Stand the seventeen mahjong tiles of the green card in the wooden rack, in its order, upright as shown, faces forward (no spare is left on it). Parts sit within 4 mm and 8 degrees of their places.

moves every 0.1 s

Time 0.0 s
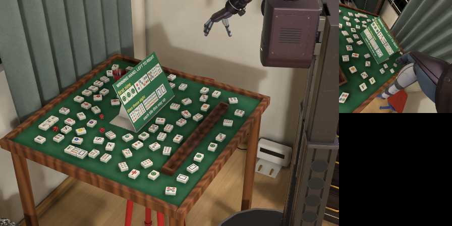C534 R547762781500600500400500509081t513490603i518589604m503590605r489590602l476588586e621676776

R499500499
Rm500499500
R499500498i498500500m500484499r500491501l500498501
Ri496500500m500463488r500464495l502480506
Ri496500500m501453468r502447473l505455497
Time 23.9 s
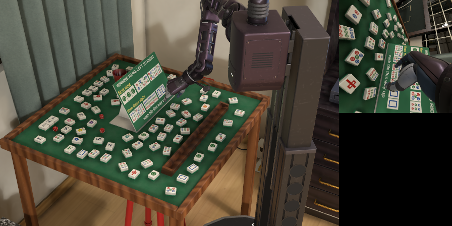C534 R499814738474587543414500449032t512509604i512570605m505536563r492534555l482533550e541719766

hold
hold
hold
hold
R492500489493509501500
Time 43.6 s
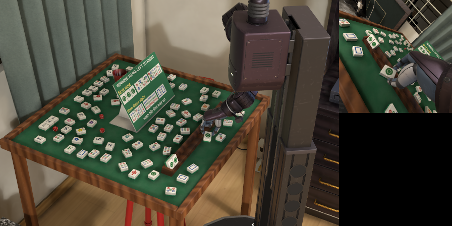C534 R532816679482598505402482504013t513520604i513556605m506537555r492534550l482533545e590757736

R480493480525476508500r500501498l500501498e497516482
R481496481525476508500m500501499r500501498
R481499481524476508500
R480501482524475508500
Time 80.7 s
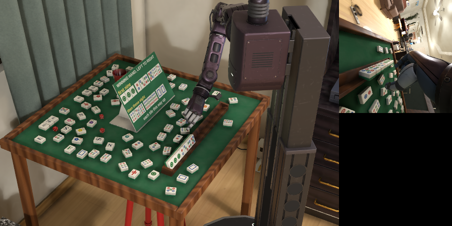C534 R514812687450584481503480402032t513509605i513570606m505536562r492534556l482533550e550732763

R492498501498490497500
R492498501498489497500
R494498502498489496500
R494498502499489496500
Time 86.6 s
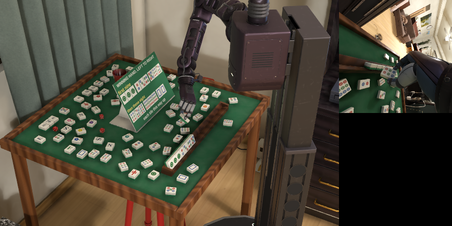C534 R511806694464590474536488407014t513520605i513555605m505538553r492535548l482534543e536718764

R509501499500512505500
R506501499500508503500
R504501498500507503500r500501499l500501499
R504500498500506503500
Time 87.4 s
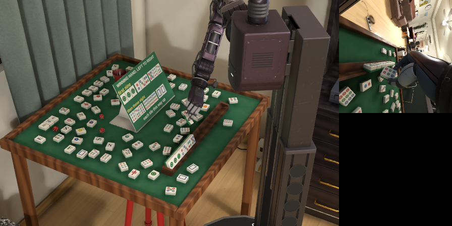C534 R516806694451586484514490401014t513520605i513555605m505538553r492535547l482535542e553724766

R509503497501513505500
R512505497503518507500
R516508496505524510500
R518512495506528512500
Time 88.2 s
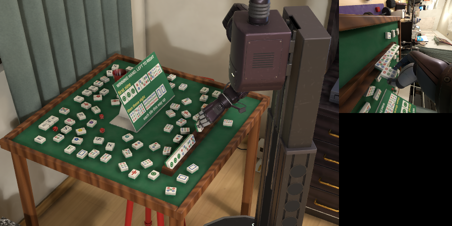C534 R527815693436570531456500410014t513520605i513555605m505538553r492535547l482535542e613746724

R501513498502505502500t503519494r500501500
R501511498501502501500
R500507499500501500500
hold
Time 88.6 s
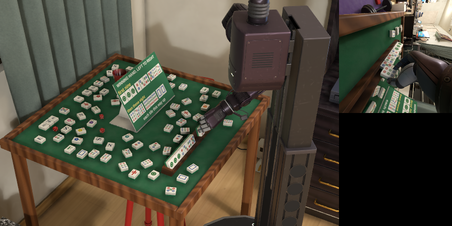C534 R528820692436568535452500412013t514521604i513556605m505538553r492536547l482535542e615748715

hold
hold
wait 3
R498500499
hold
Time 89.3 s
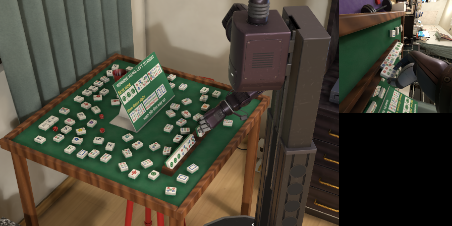C534 R528820692436568535452500413013t514521604i513556605m505538553r492536547l482535542e615748715

hold
R499501499t501518495
R496507499
R493512499
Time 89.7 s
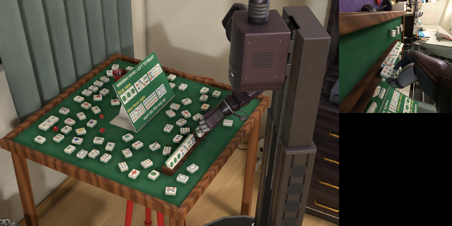C534 R527821693436568535452500413013t514521604i513556605m505538553r492536547l482535542e614749715

R493512499
R495509499
R497505498
R498503497
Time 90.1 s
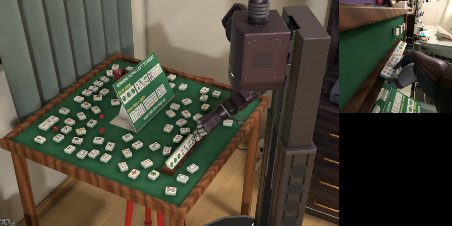C534 R525825692436568535451500413013t514521604i513556605m505538553r492536547l482535542e612753714

hold
hold
hold
R499499499500500499500t500509498i501491498
R499499499499500497500t500501500i500499500
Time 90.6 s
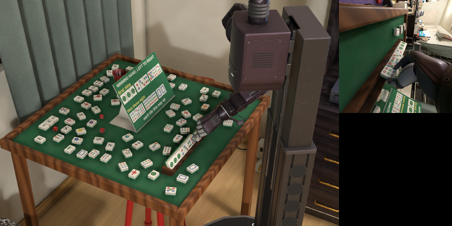C534 R525826692436569535451500413014t514520604i513556605m505538553r492536547l482535542e612753714

R499499499498500497500t500498500i500502500
R500498499498500497500t500496500i500504500
R503494497499500497500t500490500i500510500m500499502r500500501l500499501
R504488495498501497500t499489500i500512500m500500505r500500503l500498504
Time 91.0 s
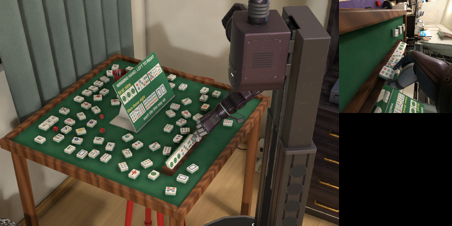C534 R525824692440572534452500413021t514515605i513561606m505537553r492536547l482535543e611752718

R491479494495505498500t499493500m500500505r500499503l500499503
R473473494490510498500i500504500m500500505r500498505l501498503
R455475493485516496500t499500500m500499504r500499503l501499504
R444481492481521494500m500499503r500500503
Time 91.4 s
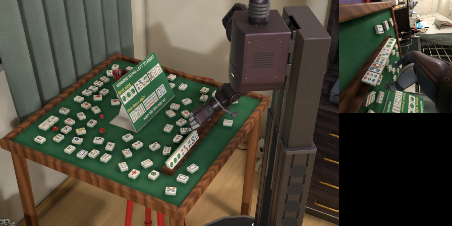C534 R516815689448579531439491421032t513508605i513570606m505537560r492534552l482532547e606755722

R439486491479523494500m500500502r500500502
R438490491479523495500l500500501
R438493491478524494500l500500501
R438495491478524494500r500499501e443532476
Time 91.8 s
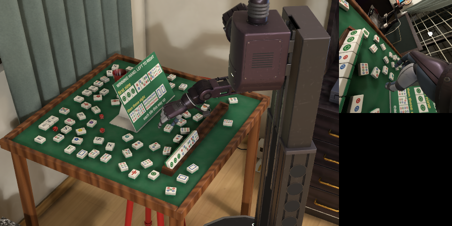C534 R490811685465592519415477452032t513509605i513570606m505537562r492535554l482532549e587772711

R438498491478524494500e437523489
R438500493479523494500e434515496
R437501493479524494500e435510492
R437502492478524495500e436505491
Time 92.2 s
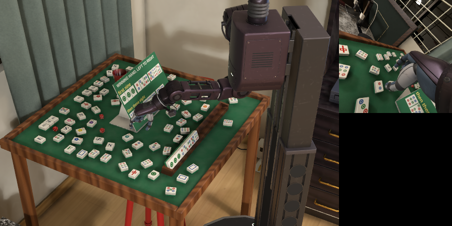C534 R465811681477597499403477492032t513509605i513570606m505537562r492534555l482532550e560780707

R438505491478524495500e437498494
R440508492479524495500e438492496
R444511494480522495500e442488495
R450514494482520495500e448485494
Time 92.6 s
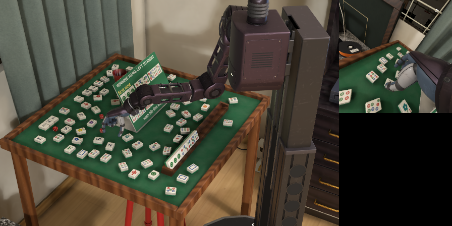C534 R439814677481595475405489531032t513509605i513570606m505537562r492534555l482532550e534777704

R462516495486516497500e459485495
R472517496490512498500e470487492
R484516498494507499500
R493512499497503500500
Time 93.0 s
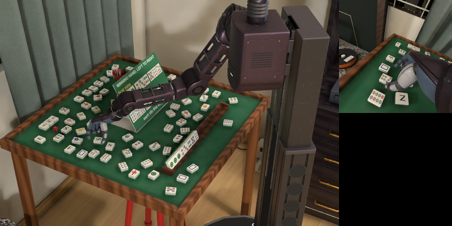C534 R426821675480591464412500548032t513509605i513570606m505537562r492534555l482532550e520772700

R498507500499501500500
R500502499
hold
hold
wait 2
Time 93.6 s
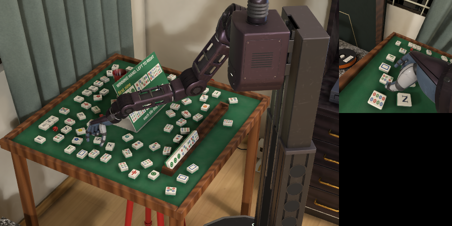C534 R425823675479591463413500549032t513509605i513570606m505537562r492534555l482532550e519771699

hold
R502499499
hold
hold
hold
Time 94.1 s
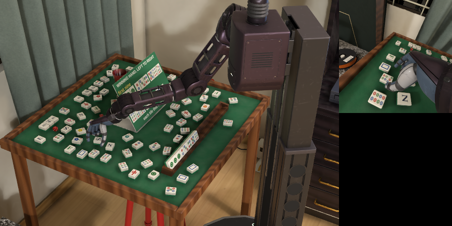C534 R426823675479591463413500549032t513509605i513570606m505537562r492534555l482532550e519772699

R501509500t500505500i499496500
R502518500
R501521499t500505500i500496500
R501519499t500504500i500494500
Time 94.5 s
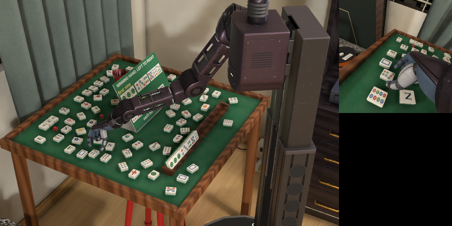C534 R426830675479591463413500549025t513514605i513566606m505537562r492534555l482532550e518771698

R501515499t500504500i500494500
R501510499t500504500i500493500
R500505499t500504500i500493500
Rt500504500i500493500
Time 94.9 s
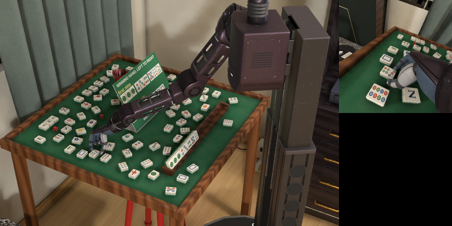C534 R426834675479591463413500549016t513518605i513557606m506537562r492534555l482532550e517771696

R501500500t500505500i501493500
Rt500503499i501495499
Rt501510497i502489496m500500499r500500499l500501499
R500498499t501517495i502483493m500500497r500500497l501500498
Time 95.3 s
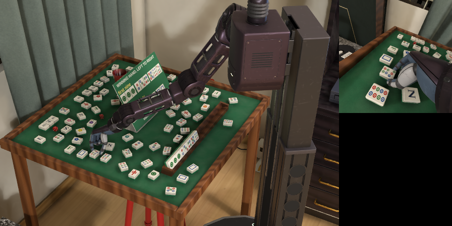C534 R426834675479591463413500549014t513519604i513555605m506537561r492534554l482533549e517771696

R500488499t501519495i502482494l501500498
R501476499m500500497l501500498
R505465500501499501500t502519495m500500497r500500498l500500498
R510457500503497501500r500500498l500500498
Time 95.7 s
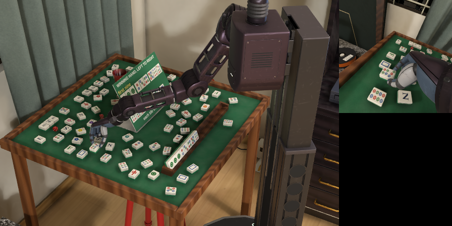C534 R427823676479591464412499548014t513519604i513554605m506537557r492534551l483533547e520772699

R520451502508493502500m500500497r500500498l500500498e519505526
R531451503513489503500
R541456506517485504500i503483494m500500498r500500498l500500498
R548462507519483505500m500500498l500501498
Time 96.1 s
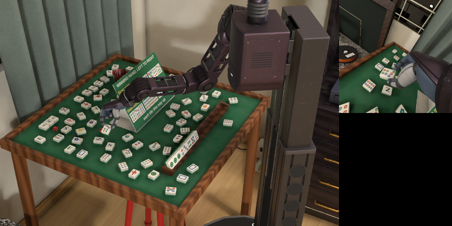C534 R441803679479596480406486531014t513519604i513554605m506537555r492533549l482533544e530774711

R554470508521481505500
R558477509523480506500m500501498r499501499
R559484509524479506500e536485545
R561488510525478506500
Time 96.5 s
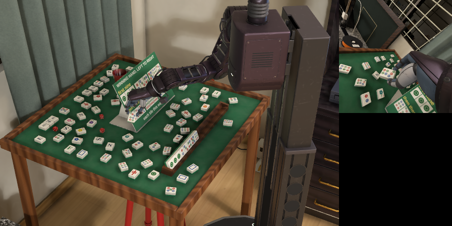C534 R465794684472596505404472496014t513519604i513554605m506538553r491534548l482534543e545771728

R562493510525478506500
R562497510525478506500r500501499l500501499
R562502510525478507500
R562506511525478507500e537464532
